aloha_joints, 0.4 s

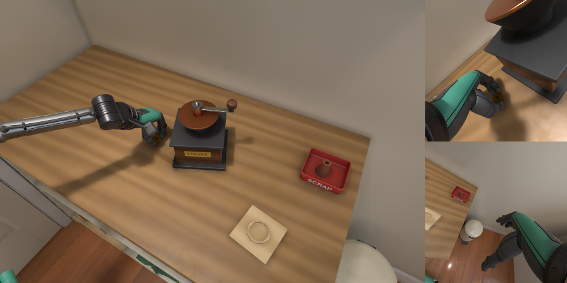R joints 103 57 -57 124 -102 103 -119, 441 -170 1131, 0 0 -100, 100 0 0, 96, tips 15 -12 123, 21 106 124, 4 106 125, -13 107 122, -28 104 102. L joints 110 92 -117 104 60 -44 44, 494 489 837, 0 0 -100, -95 -30 0, 19, tips 15 -29 124, 23 -63 125, 5 -63 124, -10 -40 59, -21 -40 54. Torso joints 216. Base. Camera 270 3 1429, 43 46 -78, 70 -71 -3
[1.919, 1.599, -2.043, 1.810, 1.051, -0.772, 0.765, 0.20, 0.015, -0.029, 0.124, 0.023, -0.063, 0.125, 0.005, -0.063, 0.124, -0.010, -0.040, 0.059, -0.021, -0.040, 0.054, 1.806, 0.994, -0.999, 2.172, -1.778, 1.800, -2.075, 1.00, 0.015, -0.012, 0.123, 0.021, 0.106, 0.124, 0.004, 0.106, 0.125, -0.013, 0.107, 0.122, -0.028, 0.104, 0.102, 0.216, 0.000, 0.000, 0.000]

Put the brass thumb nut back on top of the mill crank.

[1.936, 1.608, -2.012, 1.836, 1.041, -0.840, 0.806, 0.05, 0.017, -0.050, 0.116, 0.022, -0.053, 0.122, 0.005, -0.053, 0.120, -0.010, -0.040, 0.057, -0.021, -0.041, 0.051, 1.806, 0.996, -0.999, 2.173, -1.777, 1.800, -2.075, 1.00, 0.015, -0.012, 0.123, 0.021, 0.106, 0.124, 0.004, 0.106, 0.125, -0.013, 0.107, 0.122, -0.028, 0.104, 0.102, 0.216, 0.000, 0.000, 0.000]
